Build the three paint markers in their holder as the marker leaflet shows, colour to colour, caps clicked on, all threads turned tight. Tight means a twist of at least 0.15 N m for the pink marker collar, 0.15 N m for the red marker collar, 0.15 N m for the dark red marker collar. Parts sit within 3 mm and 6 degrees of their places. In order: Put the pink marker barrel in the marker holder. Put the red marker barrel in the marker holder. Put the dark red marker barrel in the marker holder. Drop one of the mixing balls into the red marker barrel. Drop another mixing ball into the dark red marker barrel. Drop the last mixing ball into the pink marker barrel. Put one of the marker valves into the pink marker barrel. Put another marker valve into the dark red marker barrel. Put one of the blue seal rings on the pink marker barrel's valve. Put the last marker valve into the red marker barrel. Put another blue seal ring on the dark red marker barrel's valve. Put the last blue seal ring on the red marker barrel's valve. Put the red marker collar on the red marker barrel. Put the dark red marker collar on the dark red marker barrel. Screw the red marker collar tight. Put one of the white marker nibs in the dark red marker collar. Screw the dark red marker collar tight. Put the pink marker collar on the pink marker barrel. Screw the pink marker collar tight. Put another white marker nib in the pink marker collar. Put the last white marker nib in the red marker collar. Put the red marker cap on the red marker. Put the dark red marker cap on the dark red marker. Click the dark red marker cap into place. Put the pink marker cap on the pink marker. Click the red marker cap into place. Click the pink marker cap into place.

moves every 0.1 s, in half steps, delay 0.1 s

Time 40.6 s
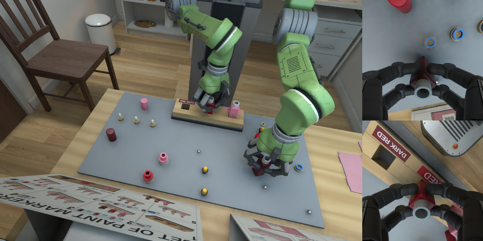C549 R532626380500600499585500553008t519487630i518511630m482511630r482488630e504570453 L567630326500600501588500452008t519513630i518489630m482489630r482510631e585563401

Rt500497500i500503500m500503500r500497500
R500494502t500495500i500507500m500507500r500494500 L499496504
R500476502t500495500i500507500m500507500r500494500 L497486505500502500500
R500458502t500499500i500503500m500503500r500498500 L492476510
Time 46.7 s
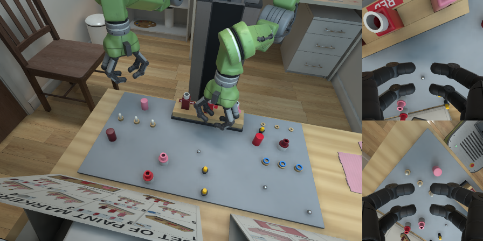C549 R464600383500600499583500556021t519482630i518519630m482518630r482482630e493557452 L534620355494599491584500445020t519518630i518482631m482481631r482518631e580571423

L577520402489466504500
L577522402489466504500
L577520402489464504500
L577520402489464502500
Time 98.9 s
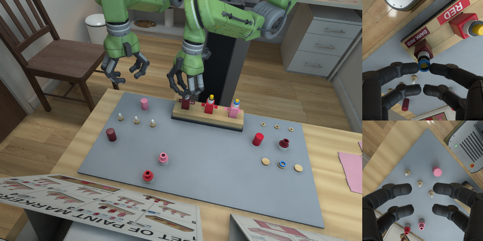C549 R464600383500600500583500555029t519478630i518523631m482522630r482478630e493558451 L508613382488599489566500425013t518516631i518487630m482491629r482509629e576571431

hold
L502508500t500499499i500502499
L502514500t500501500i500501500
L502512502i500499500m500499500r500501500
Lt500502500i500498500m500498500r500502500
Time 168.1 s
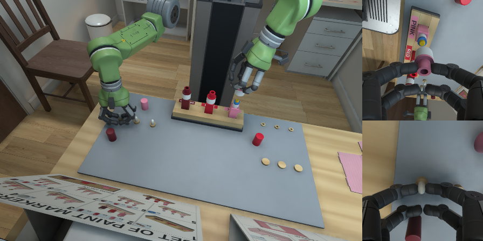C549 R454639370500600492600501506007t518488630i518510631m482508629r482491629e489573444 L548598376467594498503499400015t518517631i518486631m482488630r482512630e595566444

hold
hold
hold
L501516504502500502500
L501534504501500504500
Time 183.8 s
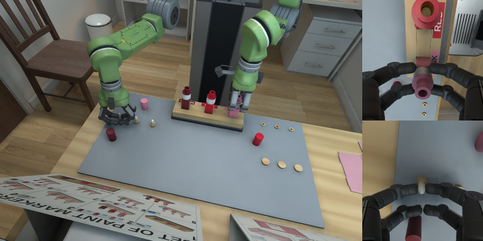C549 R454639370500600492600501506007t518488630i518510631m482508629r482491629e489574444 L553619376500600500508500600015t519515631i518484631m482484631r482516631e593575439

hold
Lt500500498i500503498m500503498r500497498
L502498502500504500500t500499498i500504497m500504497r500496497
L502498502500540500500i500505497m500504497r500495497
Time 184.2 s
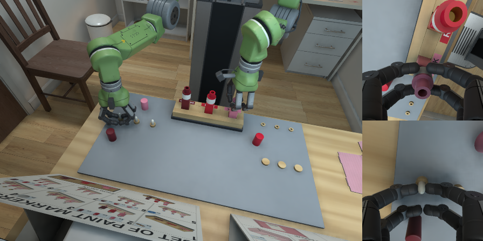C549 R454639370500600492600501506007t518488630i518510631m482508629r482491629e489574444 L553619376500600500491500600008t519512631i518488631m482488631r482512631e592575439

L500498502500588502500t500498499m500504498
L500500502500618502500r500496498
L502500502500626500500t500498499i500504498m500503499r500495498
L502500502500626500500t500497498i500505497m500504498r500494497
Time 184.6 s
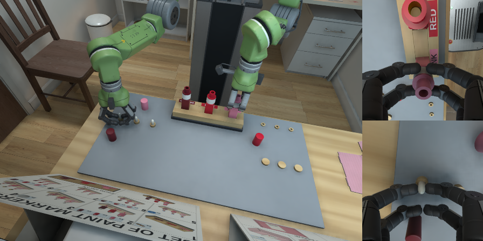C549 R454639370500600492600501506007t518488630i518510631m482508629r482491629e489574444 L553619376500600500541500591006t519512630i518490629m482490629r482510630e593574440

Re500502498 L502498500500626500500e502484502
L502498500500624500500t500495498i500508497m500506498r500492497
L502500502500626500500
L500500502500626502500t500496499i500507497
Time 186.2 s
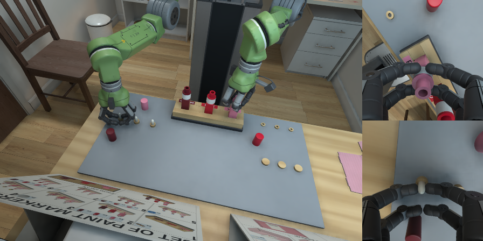C549 R454639370500600492600501506007t518488630i518510631m482508629r482491629e489575444 L553619376500600500426500433006t518511630i518490630m482490630r482509631e594565441

L502500502500626500500
L500500500498626500500i500501500
L500498500500626500500r500499500
L500498502500626500500m500501500
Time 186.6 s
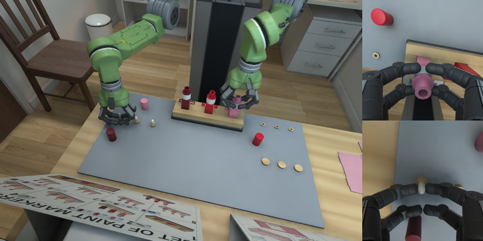C549 R454639370500600492600501506007t518488630i518510631m482508629r482491629e489575444 L553619376500600500401500516006t518511630i518490631m482490630r482510631e594562441

L502500502500620502500t500501500i500500499m500499500r500501500
L502500502500546502500i500499500
L502500502500452500500t500503500i500498500m500498500r500502500
L500498500500392500500t500503500i500497500m500497500r500503500
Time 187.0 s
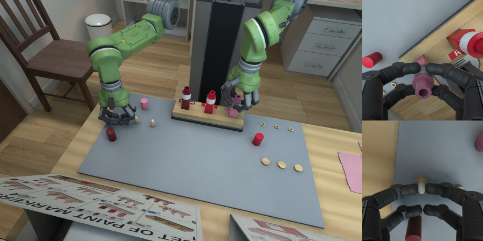C549 R454639370500600492600501506007t518488630i518510631m482508629r482491629e489575444 L553619376500600500434500576007t518512631i518489630m482489631r482510631e594560442

L500498500500374500500t500505500i500494500m500494500r500506500
L502498500500372500500t500506500i500491500m500492500r500510500
L502500502500374500500t500504500i500493500m500494500
L502500502500374500500i500497500m500497500r500504500
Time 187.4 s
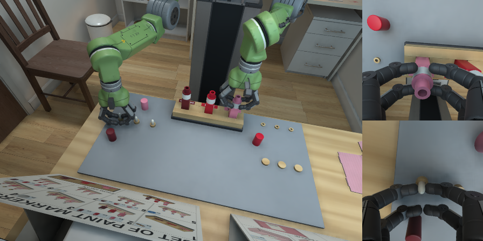C549 R454639370500600492600501506007t518488630i518510631m482508629r482491629e489575444 L553619376500600500400500504017t518517631i518484631m482484631r482515631e594563441

L502500502500374500500
L502498500500374500500r500499500
L502500502500374500500
L500500502500374500500
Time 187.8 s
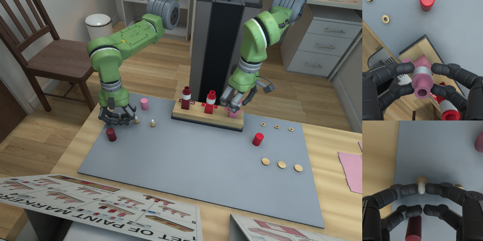C549 R454639370500600492600501506007t518488630i518510631m482508629r482491629e489575444 L553619376500600500434500425023t518519631i518481631m482481631r482520631e594566441

L500500502500374500500
L500498500500376500500
L502500502502374500500
L502498502500374500500
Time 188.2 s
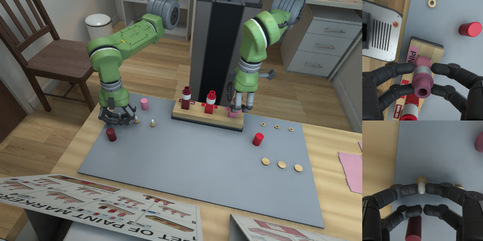C549 R454639370500600492600501506007t518488630i518510631m482508629r482491629e489575444 L553619376500600500517500402022t518519631i518481631m482481631r482519631e593568441

L502500502500374500500
L502500500500374500500
L502500500500374500500
L502498502500376500500
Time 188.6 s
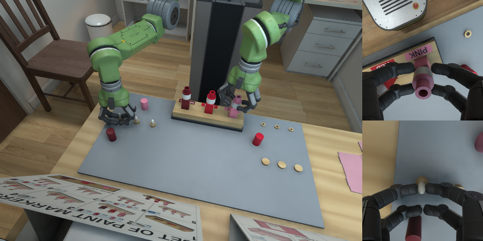C549 R454639370500600492600501506007t518488630i518510631m482508629r482491629e489575444 L553619376500600500588500452022t518519631i518481631m482481631r482519631e593571441

L500498502500376500500
L500498502500374500500
L500498500500374500500
L502500500500374502500
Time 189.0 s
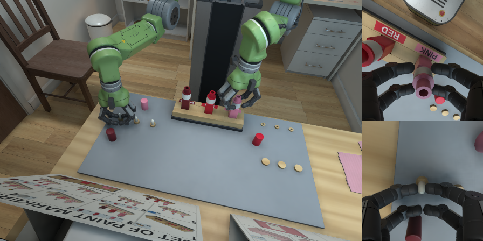C549 R454639370500600492600501506007t518488630i518510631m482508629r482491629e489575444 L553619376500600500593500538022t518519631i518481631m482481631r482519631e593573440

L502500502500374502500t500498500i500502500m500502500r500498500
L502498502500374500500t500495500i500505500m500505500r500495500
L502498502500378500500
L502500500500414500500t500496500i500505500m500505500r500495500
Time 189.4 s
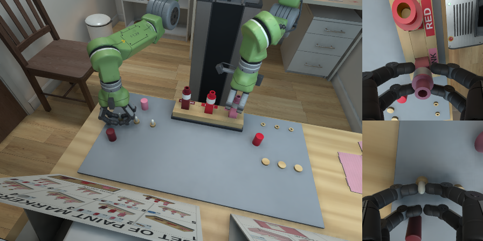C549 R454639370500600492600501506007t518488630i518510631m482508629r482491629e489575444 L553619376500600500529500596019t518517631i518482631m482483631r482517631e593575440

L502500502500462500500t500497500i500505500m500504500r500495500
Lt500497500
Lt500501499i500501499m500502499r500498499
Lt500500498i500504497m500504497r500496497
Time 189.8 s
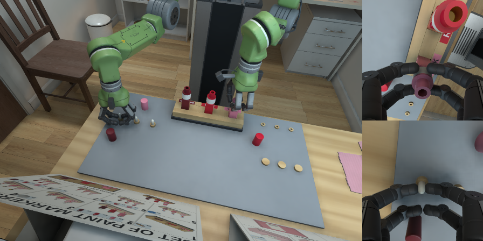C549 R454639370500600492600501506007t518488630i518510631m482508629r482491629e489575444 L553619376500600500491500600009t518512631i518488631m482487631r482512631e593575440

Lt500498498i500506496m500507496r500494496
Li500505497m500505497r500495497
Lm500505498r500495498
Lt500497499i500505499m500504499r500495498
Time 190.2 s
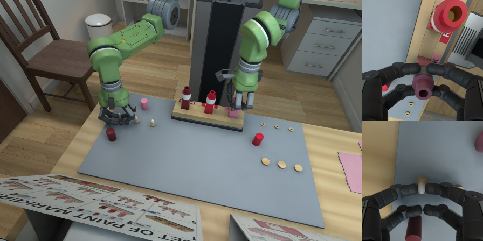C549 R454639370500600492600501506007t518488630i518510631m482508629r482491629e489575444 L553619376500600500491500600007t518512629i518490629m482490629r482511629e593575440

L502498500500532500500
L502498500500576500500i500505498m500504499r500494498
L500500502500608500500t500497499i500506498m500505498
Re500502498 L500500502500616500500e502486502
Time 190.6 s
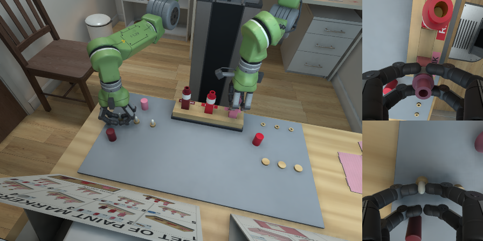C549 R454639370500600492600501506007t518488630i518510631m482508629r482491629e489575444 L553619376500600500515500599006t518511630i518490630m482491630r482510630e593575440

L502500502500616500500
L502498502500616500500i500505498m500504498r500495498
L502498500500616500500t500498499i500504498m500503499r500496498
L502500500500616500500i500503499m500502500r500497499
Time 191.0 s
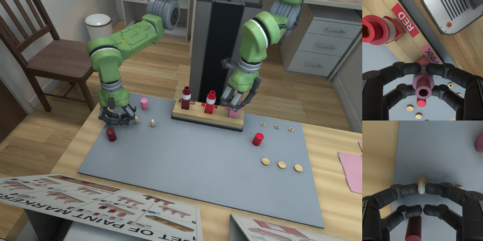C549 R454639370500600492600501506007t518488630i518510631m482508629r482491629e489575444 L553619376500600500583500556005t518511630i518490630m482491630r482510630e593573440

L502500500500616500500t500499500i500502499
L502500502500616500500m500501499r500498499
L502500502500616500500m500501499
L502500502500616500500i500502499
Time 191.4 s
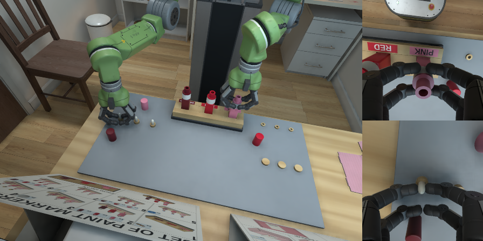C549 R454639370500600492600501506007t518488630i518510631m482508629r482491629e489575444 L553619376500600500598500478006t519511630i518490631m482491631r482510631e593571440

L502500502500616500500
L502500500500616500500m500501500
L502498500500616500500i500501499
L500498500500616502500t500501500
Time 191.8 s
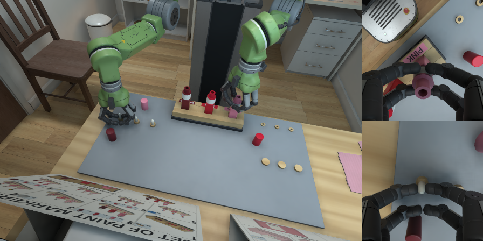C549 R454639370500600492600501506007t518488630i518510631m482508629r482491629e489575444 L553619376500600500550500414005t519511630i518489631m482491630r482510630e593569441

L500498500500618502500
L502498500500616500500m500498501r500499500
L502498500498584500500m500498501
L500498500498542500500m500497501
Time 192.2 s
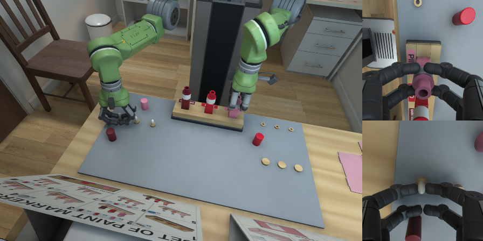C549 R454639370500600492600501506007t518488630i518510631m482508629r482491629e489575444 L553620376500600501472501404003t519508629i518489630m482494629r482510630e593567441

hold
hold
L502496500500550502500
L502496500500590502500
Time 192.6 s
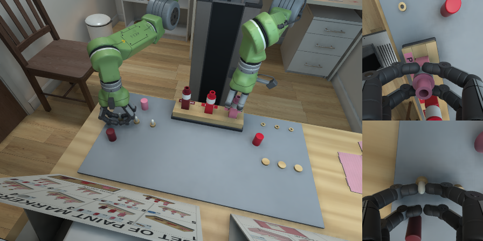C549 R454639370500600492600501506007t518488630i518510631m482508629r482491629e489575444 L553620376500600500456500410002t520506629i518488631m482497629r482511631e594566441

L500496500500576500500
Lt499504503i500504500m500494503r500496499
hold
hold
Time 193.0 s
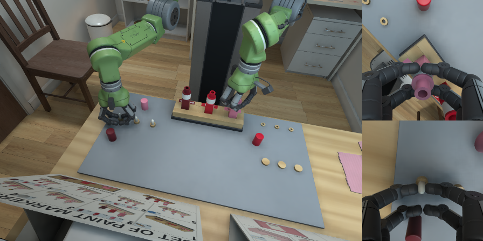C549 R454639370500600492600501506007t518488630i518510631m482508629r482491629e489575444 L553620376500600500422501437001t519505628i518488631m482499628r482511631e594565441

hold
hold
R502496502 L502498502500500502500t500505501i500504498m500494501
R500492502 L502498502500496502500t500510502i500499499m500488502r500503500
R500486502 L502498502500490500500t499514502i500493499m500483502r500508500
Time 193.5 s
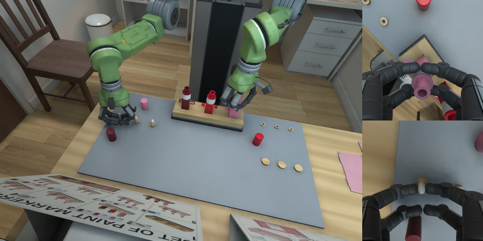C549 R454639370500600492600501506007t518488630i518510631m482508629r482491629e489575444 L553620376500600500423500436000t519505629i518488632m482499629r482510631e594565441

R502480502 L502498502500486500500t499513502i500492499m500482502r500511500
R503474503 L502498502500484500500t499508500i500495498m500483502
R510470502500498500500 L502498502500482500500i500497498m500486502
R534464505500492500500 L502494502500484500500i500499499m500495500
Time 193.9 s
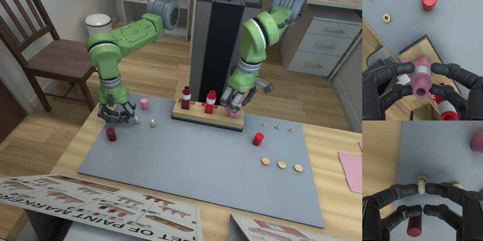C549 R454635370500600491600501506007t518488630i518510631m482508629r482491629e489575444 L553619376500600500430500429023t519519631i518480631m482483630r482519631e594565441

R561462512500486500500 L502488500500488500500m500501500
R585454515500480500500 L502470500i500501500
R600448518500478500500 L502452500500498502500t500502500i500498500m500499500r500502499
R608444520500476500500 L506446501500496502500t500506500i500494500m500495500r500506499
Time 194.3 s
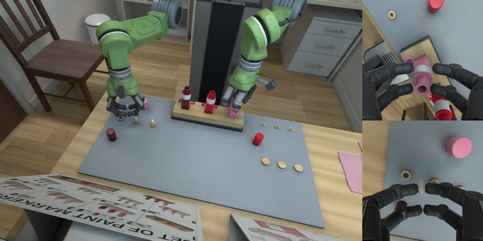C549 R464627372500600491599501515007t518488630i518510631m482508629r482491629e493576448 L553617376500600500436500423026t518521630i518479630m482479631r482521631e593565441

R610444522502476498500 L513448497500486500500
R610444521502474498500 L534460487502460498500r500504500
R609444518500474498500 L555472473502434500500t500501500
R611444519500474498500 L573480465500412500500
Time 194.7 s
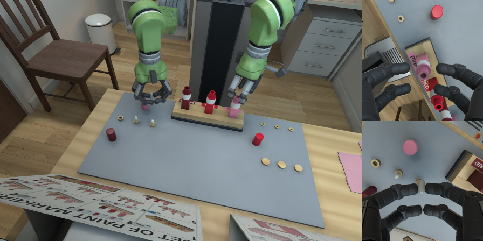C549 R486616376501600492595502532007t518488630i518510631m482508629r482491629e497576454 L556606375500600500446500416037t518526630i518474630m482474631r482526630e593561440

R608446520502476498500 L582480461500402498500
R596454519502478498500 L586480462500398498500
R579466515500482498500 L586480462500396500500
R551488509500488498500e506486501 L584480461500396500500e503488476
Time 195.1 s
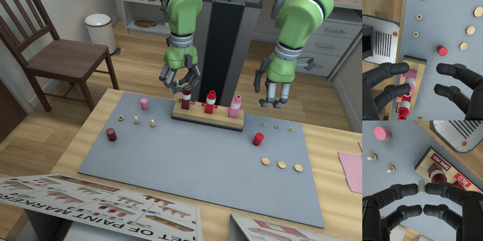C549 R508605379502600492588502547007t518488630i518510631m482508629r482491629e500574454 L572602367499600500510500400037t518527630i518473630m482474631r482526630e594561438

R525506506 L582482461500398498500e506480473
R508510502 L578482462500406498500
L569488468500416498500
L548498478498442498500
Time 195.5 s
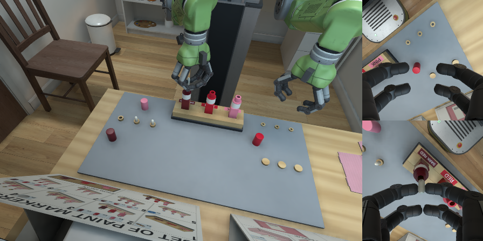C549 R515605381503600493586501552007t518488630i518510631m482508629r482491629e501573455 L589599359499600501573501432037t518527630i518473630m482474631r482526630e595559432

L527512490498468498500
L511512498500488498500
hold
hold
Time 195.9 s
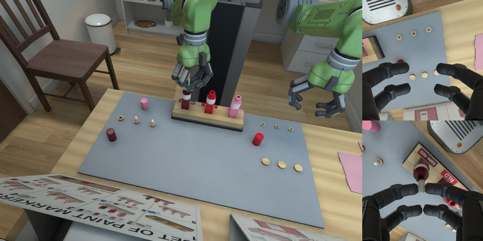C549 R515605380503600493586501552007t518488630i518510631m482508629r482491629e501573455 L596600355500600500590501456037t518527630i518473630m482474631r482526630e596561429

L498498502498500500500
hold
hold
hold
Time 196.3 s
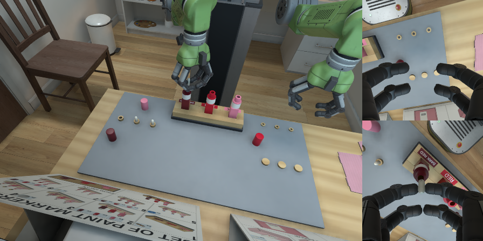C549 R515605380504600493586501552007t518488630i518510631m482508629r482491629e501573455 L596600355500600500590500456037t518527630i518473630m482474631r482526630e596561429

hold
hold
R497500503 L499500504
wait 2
L500498502
hold
R500504502
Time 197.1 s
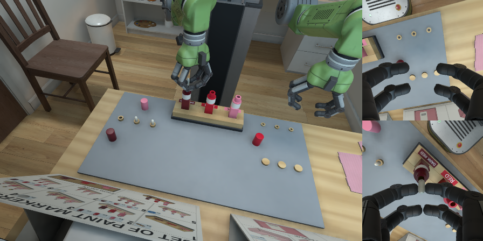C549 R514605381504600493586501552007t518488630i518510631m482508629r482491629e500573455 L596600356500600500590500456037t518527630i518473630m482474631r482526630e596561429

R500512502
R500516502498500500500
R498516502
R498512502
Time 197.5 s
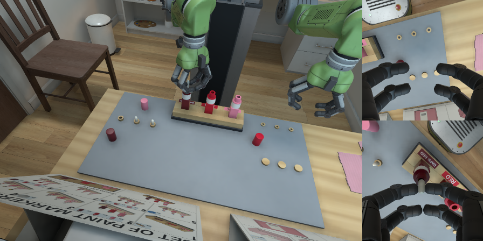C549 R514608381504600492586501552007t518488630i518510631m482508629r482491629e500574456 L596600356500600500590500456037t518527630i518473630m482474631r482526630e596561429

R500506502
hold
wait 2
R500502502t500501500
R500506502t500499500i500499500
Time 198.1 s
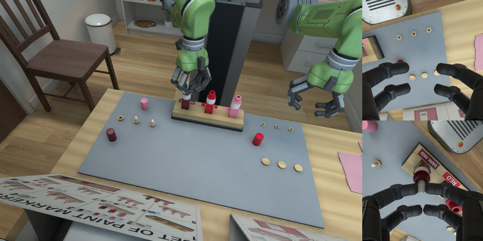C549 R514609380504600492586501552007t518488630i518510631m482508629r482491629e500574457 L596600356500600500590500456037t518527630i518473630m482474631r482526630e596561429

Ri500501500m500501500r500499500
Rt500498500i500502500m500502500r500498500
Rt500498500i500503500m500503500r500497500
R500496502t500497500i500504500m500504500r500496500
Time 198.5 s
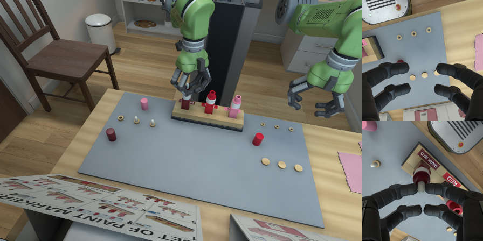C549 R514610380504600492586501552009t518486631i518511631m482509630r482491629e500574457 L596600356500600500590500456037t518527630i518473630m482474631r482526630e596561429

R500494502t500498500i500504500m500505501r500495501
R500490502t500499500
R500474502t500498500i500504500m500506501r500495501
R500454502
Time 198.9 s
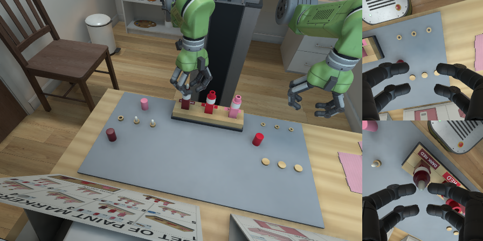C549 R514609380504600492586501552016t518484631i518515631m482514630r482486630e500574457 L596600356500600500590500456037t518527630i518473630m482474631r482526630e596561429

R500440500
R494440499500502500500
R476466488500508500500
R454502477502514500500
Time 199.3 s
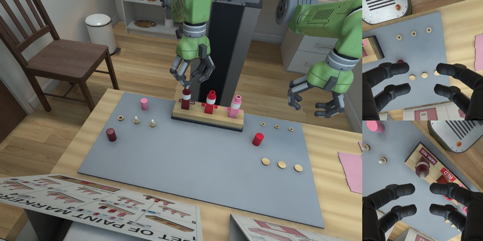C549 R514598380504600491586501551020t518482631i518518631m482518631r482483630e501570454 L596600356500600500590500456037t518527630i518473630m482474631r482526630e596561429

R430540466502522500500
R415564457500528500500
R412580454498528500500
R415588457498528500500
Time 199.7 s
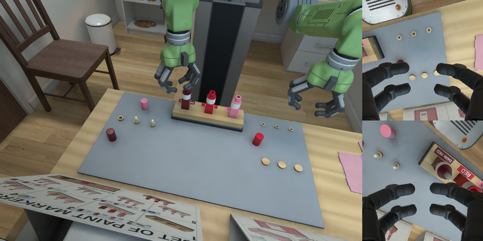C549 R501604374503600492592500539020t518482631i518518631m482518631r482482630e499572449 L596600356500600500590500456037t518527630i518473630m482474631r482526630e596561429

R426594465498524500500
R441594472498520502500
R465580484498512502500
R485558493498506502500
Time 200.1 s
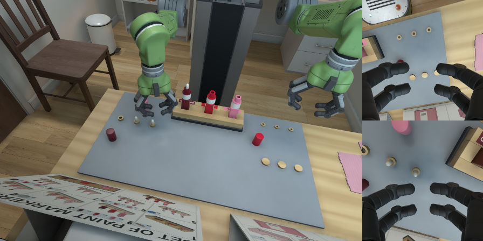C549 R486623366502600492597500523020t518482631i518518631m482518631r482482630e496574445 L596600356500600500590500456037t518527630i518473630m482474631r482526630e596561429

R496530499
R500510502
L500498502
hold
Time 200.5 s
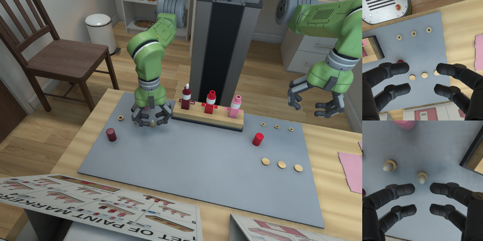C549 R484631364501600492598500520020t518482631i518518631m482518631r482482630e496575445 L596600356500600500590500456037t518527630i518473630m482474631r482526630e596561429

hold
hold
R500502500
R500520500
R500536500498502500500t500504500i500497499m500497500r500502500
